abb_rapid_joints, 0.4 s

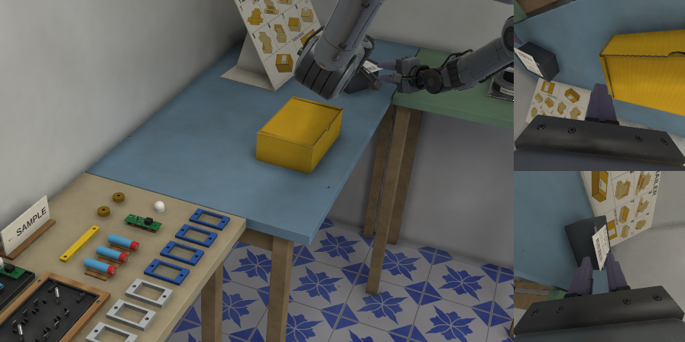R joints -5 4 24 58 -18 20 85, 488 -419 91, 96 -13 -26, 26 -4 97, 26. L joints 22 5 -70 76 3 -50 73, 444 -130 145, 50 -32 -80, 8 94 -32, 0. Torso joints 724. Base. Camera -538 1142 913, 59 -60 -54, -70 -72 4
T_ROB_R: MoveAbsJ [-5.1,4.0,24.3,57.8,-18.3,20.2,85.1], vmax, fine, tool0;
T_ROB_R: g_MoveTo 26.0;
T_ROB_L: MoveAbsJ [21.7,4.8,-70.4,75.7,2.7,-50.4,72.8], vmax, fine, tool0;
T_ROB_L: g_MoveTo 0.0;
Set_torso [724.3];
Set_base [0.0,0.0,0.0];

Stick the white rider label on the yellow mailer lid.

T_ROB_R: MoveAbsJ [1.5,6.3,23.0,48.6,-17.7,22.1,84.1], vmax, fine, tool0;
T_ROB_L: MoveAbsJ [21.6,4.9,-70.4,75.8,2.7,-50.4,72.8], vmax, fine, tool0;
Set_base [-0.1,0.0,0.0];
